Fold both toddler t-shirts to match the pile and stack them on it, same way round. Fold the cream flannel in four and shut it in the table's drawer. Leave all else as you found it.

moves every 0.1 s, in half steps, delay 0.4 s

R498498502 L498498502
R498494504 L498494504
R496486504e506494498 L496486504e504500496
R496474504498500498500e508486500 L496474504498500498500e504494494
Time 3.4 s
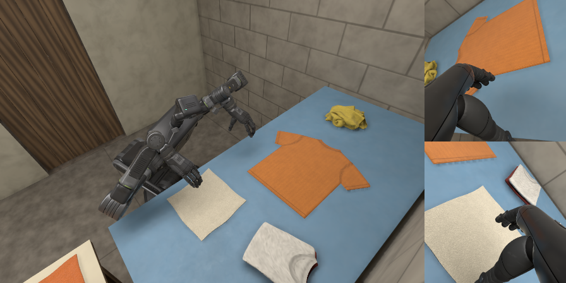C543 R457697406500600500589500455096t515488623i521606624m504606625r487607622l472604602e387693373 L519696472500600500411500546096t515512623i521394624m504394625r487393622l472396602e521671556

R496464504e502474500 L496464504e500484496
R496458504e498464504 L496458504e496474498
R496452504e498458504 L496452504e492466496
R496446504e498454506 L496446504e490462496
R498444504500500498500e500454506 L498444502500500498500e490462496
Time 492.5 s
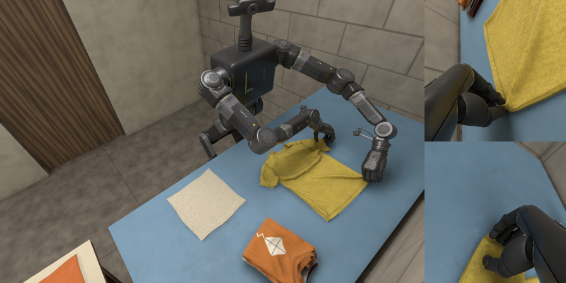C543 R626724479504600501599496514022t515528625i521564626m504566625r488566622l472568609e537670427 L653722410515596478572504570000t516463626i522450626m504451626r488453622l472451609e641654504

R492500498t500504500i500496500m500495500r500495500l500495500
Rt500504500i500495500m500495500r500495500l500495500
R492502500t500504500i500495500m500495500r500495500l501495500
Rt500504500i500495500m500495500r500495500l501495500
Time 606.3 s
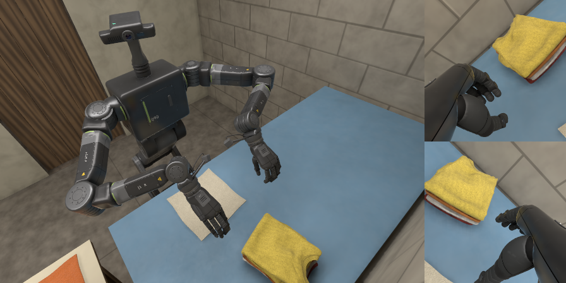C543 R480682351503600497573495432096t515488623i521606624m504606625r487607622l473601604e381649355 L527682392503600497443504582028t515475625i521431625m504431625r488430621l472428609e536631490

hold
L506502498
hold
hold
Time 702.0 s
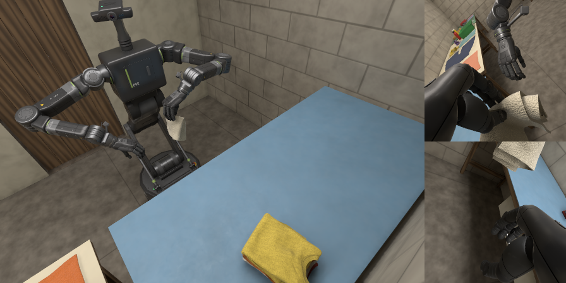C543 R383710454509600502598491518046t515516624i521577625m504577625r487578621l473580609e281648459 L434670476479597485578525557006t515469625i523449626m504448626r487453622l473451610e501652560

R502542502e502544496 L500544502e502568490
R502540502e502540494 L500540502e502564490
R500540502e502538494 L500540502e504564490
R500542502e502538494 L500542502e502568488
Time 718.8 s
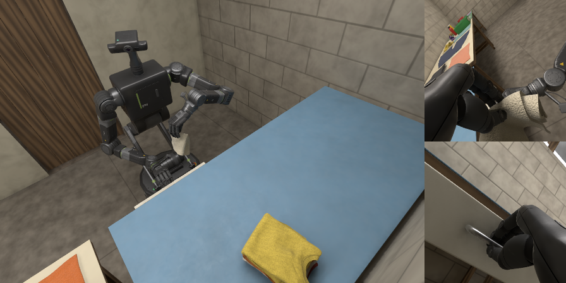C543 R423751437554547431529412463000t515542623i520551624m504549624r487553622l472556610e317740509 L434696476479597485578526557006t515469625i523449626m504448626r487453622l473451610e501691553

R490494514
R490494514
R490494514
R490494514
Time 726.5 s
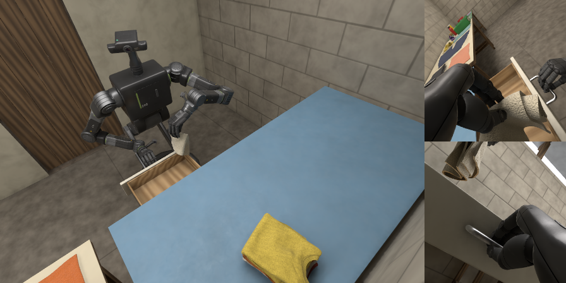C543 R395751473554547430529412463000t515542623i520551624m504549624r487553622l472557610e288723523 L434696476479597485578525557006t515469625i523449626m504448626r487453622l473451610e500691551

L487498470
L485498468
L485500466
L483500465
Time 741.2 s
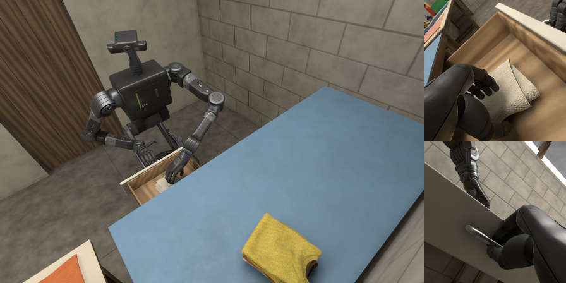C543 R395751473554547430529412463000t515542623i520551624m504549624r487553622l472557610e288723523 L428748447489599492581514557057t515489625i521417626m504416626r487416622l472414609e490687530

L504468508502496498500
L504464508502496498500
L502466510502496498500
L504466508502494498500
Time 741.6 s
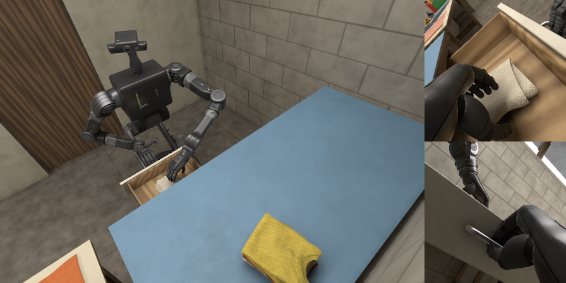C543 R395751473554547430529412463000t515542623i520551624m504549624r487553622l472557610e288723523 L430744449490599492580513559060t515490625i521416626m504415626r487415622l472413609e492684532

L500466510502494498500
L500466512
L498466512500496498500
L498468512502496498500
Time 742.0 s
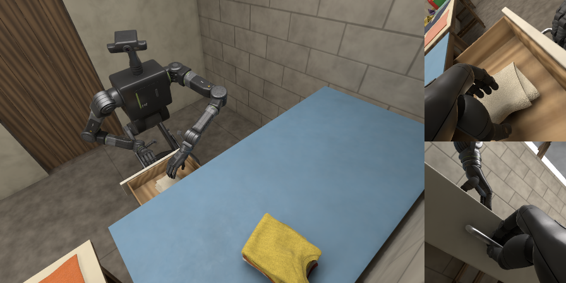C543 R395751473554547430529412463000t515542623i520551624m504549624r487553622l472557610e288723523 L430737451492599493578510562060t515490625i521416626m504415626r487415622l472413609e494678532

L496470514502496498500e506470502
L494470514502496500500e506470502
L494472512500496500500
L494476512502496498500
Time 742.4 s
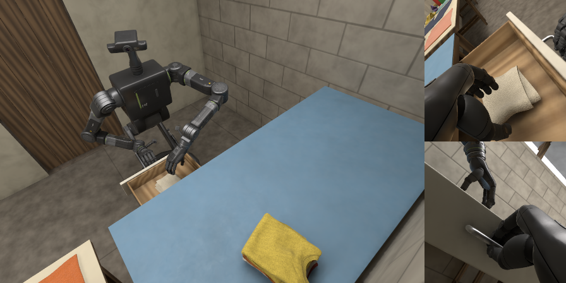C543 R395751473554547430529412463000t515542623i520551624m504549624r487553622l472557610e288723523 L430732452493600494576509564060t515490625i521416626m504415626r487415622l472413609e495673533

L496478512
L496480510502498498500
L496484508500498500500
hold
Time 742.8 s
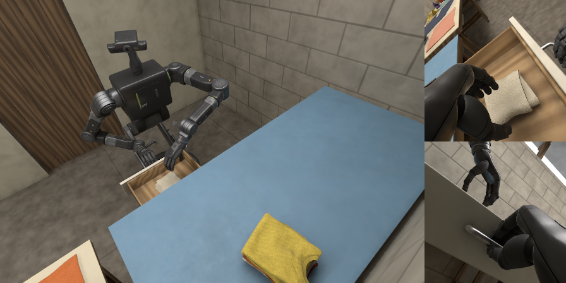C543 R395751473554547430529412463000t515542623i520551624m504549624r487553622l472557610e288723523 L429726455494600495574508567060t515490625i521416626m504415626r487415622l472413609e497668534

L500496504
hold
hold
L502506496498502502500t500499500m500501500r500504500l501504500
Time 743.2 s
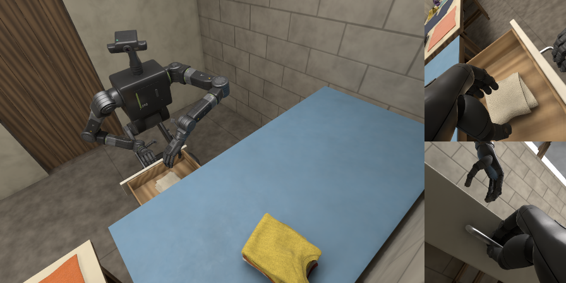C543 R395751473554547430529412463000t515542623i520551624m504549624r487553622l472557610e288723523 L428723456495600495573507568060t515490625i521416626m504415626r487415622l472413609e497666534

L504516488494504506500t501494500i500502500m500502500
L503528482492506510500t500497500m500503500r500502500
L505534482490508510500t500497500i500501500m500501500r500501500l500501500
L505540480490510512500t500491499i500505500m500504499
L505546480488510512500t500499500i500501500m500501500
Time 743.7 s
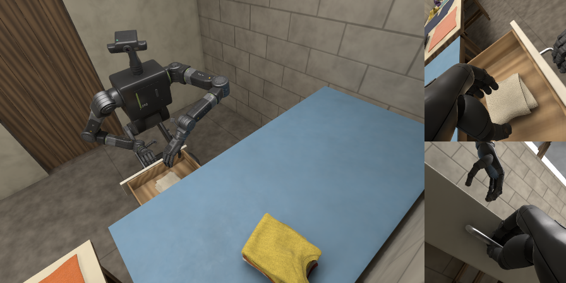C543 R395751473554547430529412463000t515542623i520551624m504549624r487553622l472557610e288723523 L428724455494600495574508567059t515490625i521416626m504416626r487417622l473415609e497668534

L503548482488510514500t500494499i500504499m500504499
L502548486488508512500t500505500i500500499m501500500
L502546490490504510500m501500500
L500542492490502510500i500499500m500499500e486546506
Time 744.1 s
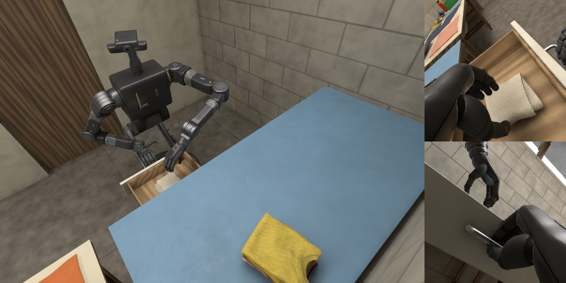C543 R395751473554547430529412463000t515542623i520551624m504549624r487553622l472557610e288723523 L429731451486598489576518562048t515483624i521420626m504419625r487419622l473417609e495679535

L502536494492500508500i500499501
L502530496494500506500
L502518500
hold
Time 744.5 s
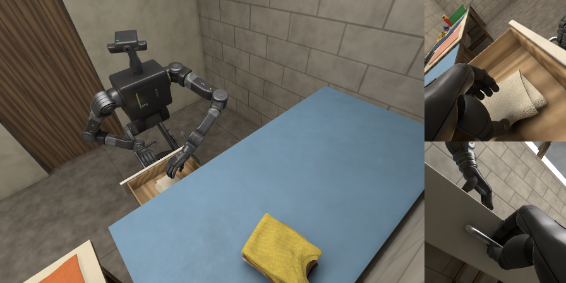C543 R395751473554547430529412463000t515542623i520551624m504549624r487553622l472557610e288723523 L429741448477596484577528557050t515486624i521420625m505420625r487419622l473417609e492691536

hold
hold
hold
L500498502
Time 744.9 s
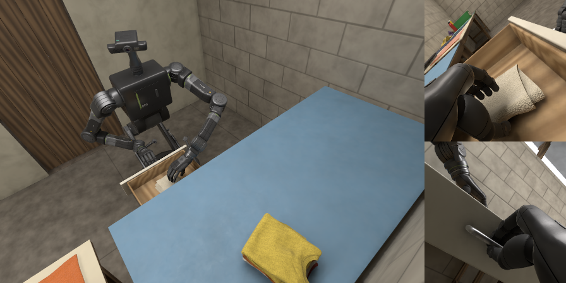C543 R395751473554547430529412463000t515542623i520551624m504549624r487553622l472557610e288723523 L429746447474595481576533556052t515487624i521419626m504420625r487419622l473417609e491695537

L500500502
L500504500
L500508500
L500508502
L500510502
L498510502
L498510502
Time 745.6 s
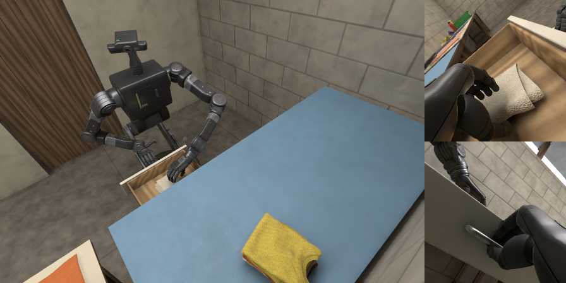C543 R395751473554547430529412463000t515542623i520551624m504549624r487553622l472557610e288723523 L429747446474595481576532556052t515487624i521419626m504420625r487419622l473417609e490696537

L500508502
L500506500
hold
L500500502
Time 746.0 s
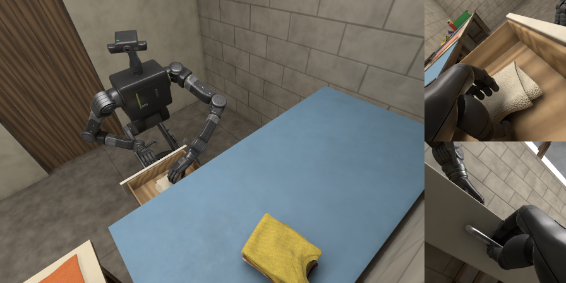C543 R395751473554547430529412463000t515542623i520551624m504549624r487553622l472557610e288723523 L428749446474595481576533556052t515487624i521419626m504420625r487419622l473417609e490697537

hold
hold
hold
L500500502
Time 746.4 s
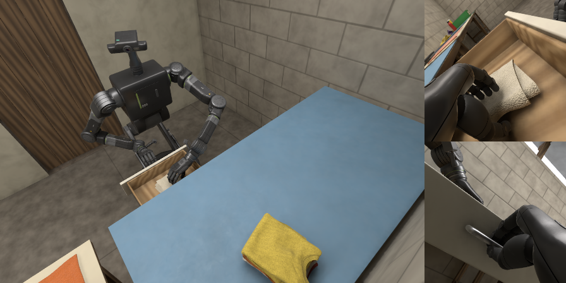C543 R395751473554547430529412463000t515542623i520551624m504549624r487553622l472557610e288723523 L428751446474595481576533556052t515487624i521419626m504420625r487419622l473417609e489698537

L500502502
L500504500
L500504500
L500506502
R500498502500500500500 L500498502
hold
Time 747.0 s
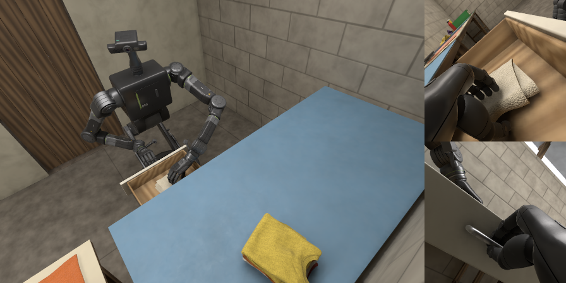C543 R395751473554547430529412463000t515542623i520551624m504549624r487553622l472557610e288723523 L428752446474595481576533556052t515487624i521419626m504420625r487419622l473417609e489698537

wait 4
L500498502500500502500t500497500i500503499m500502500r500503500l500503500
L498498500t500495500i500505499m500505500r500505500l500506500
L498498498498500504500t500495500i500505500r500505500
L496498496t500496500i500504500m500505500r500506500l500506500
L498498498496500504500t500496500i500504500m500505500r500506500l500506500
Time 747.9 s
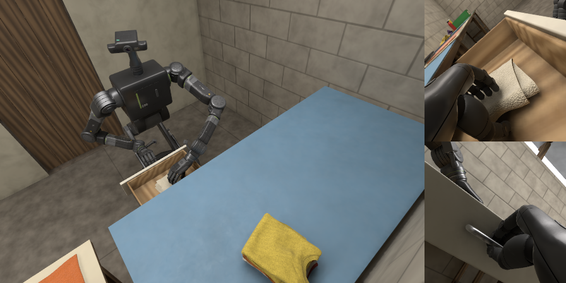C543 R395751473554547430529412464000t515542623i520551624m504549624r487553622l472557610e288723523 L428752446474595481576533556052t515487624i521419626m504420625r487419622l473417609e489699537

L496498498i500504500r500506500l500505500
L498498498498500504500t500496500i500504500m500504500r500506500l500505500
L496498498498500504500t500496500i500504500m500504500r500506500l500505500
L496498498496500504500t500496500i500504500m500504500r500506500l500505500
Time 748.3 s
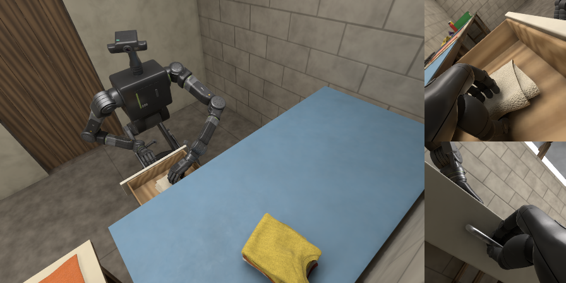C543 R395751473554547430529412464000t515542623i520551624m504549624r487553622l472557610e288723523 L427752446472594480576535556041t515482624i521425625m504426625r487426622l473425609e488700537

L496498498t500496500i500504500m500504500r500506500l500505500
L496498496496500504500t500496500i500504500m500504500r500506500l500505500
Lt500496500i500504500m500504500r500506500l500505500
L496500498498500504500t500496500i500504500m500505500r500506500l500505500
